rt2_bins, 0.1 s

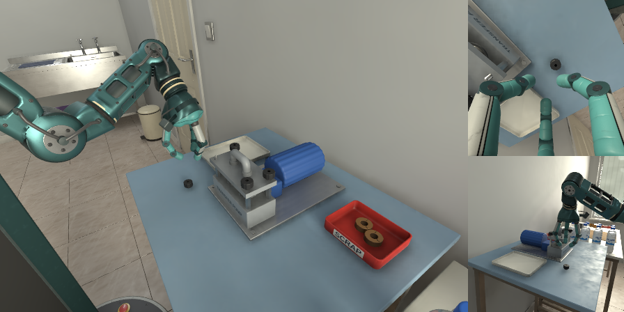R 274 359 117, 1 0 -100, -94 35 0, 37, tips 0 -26 153, 23 13 153, -24 14 153. Base. Camera 590 -107 435, -32 79 -52, 94 34 -6

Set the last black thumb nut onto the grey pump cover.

0 124 127 116 129 127 119 191 128 128 128 128 128 128 128 128 128 128 128 128
